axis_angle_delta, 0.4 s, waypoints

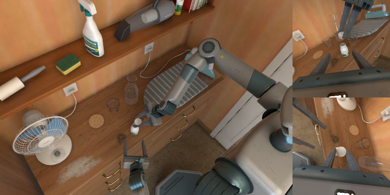R 566 125 1011, 40 34 -85, 89 -35 28, 42. L 491 217 972, 75 -52 -40, -61 -79 -12, 90. Camera 167 517 2121, 38 -40 -83, -63 -77 8

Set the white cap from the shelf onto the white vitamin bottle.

right position: 0.0 -0.1 0.0; rotation: 0.23 -0.87 -0.44 0.1; gripper: 3.2
left position: 0.1 -3.8 -6.3; rotation: -0.51 0.16 0.85 12.4
